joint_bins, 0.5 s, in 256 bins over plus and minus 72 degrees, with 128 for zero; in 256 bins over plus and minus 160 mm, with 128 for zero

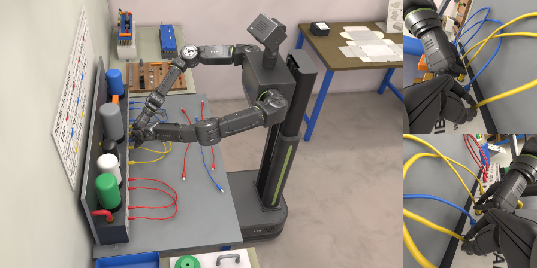R joints 87 19 -116 70 59 -18 -6, 677 -31 66, 57 -15 -81, 26 96 0, 0, tips 10 31 106, 14 45 106, 5 38 52, -8 36 47, -18 35 42. L joints 89 21 -118 66 101 -19 -44, 680 65 67, 48 13 -87, -24 97 2, 0, tips 9 -32 104, 15 -45 106, 5 -38 53, -8 -35 48, -19 -35 43. Torso joints 712. Base. Camera 568 1253 1279, -13 -71 -69, -99 14 4

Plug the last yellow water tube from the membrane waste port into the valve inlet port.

128 128 128 128 128 128 128 40 127 99 136 124 159 137 128 127 135 128 126 134 128 127 133 128 128 128 128 128 128 128 39 127 153 135 124 100 136 128 129 135 128 130 133 129 129 132 128 128 128 128
